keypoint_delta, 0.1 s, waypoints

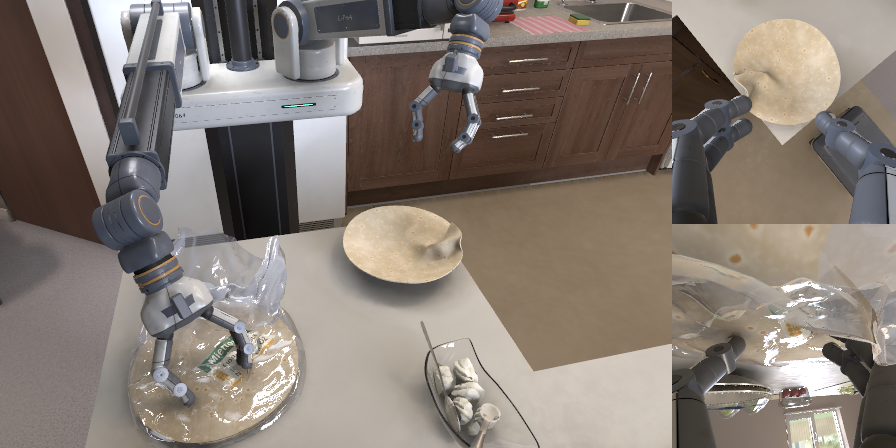R -170 561 395, 42 81 -40, 76 -7 65, 70, tips 0 -44 145, 12 44 147, -12 43 147. L 185 381 772, -26 85 -46, -87 0 49, 56, tips 0 37 146, 12 -36 147, -12 -37 147. Camera 1496, 0 60 80, 100 0 0

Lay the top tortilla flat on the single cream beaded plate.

R501503494496500496502501502t500498500i500497500m500500500 L501500498502500501494501505t500500500i500500500m500500500
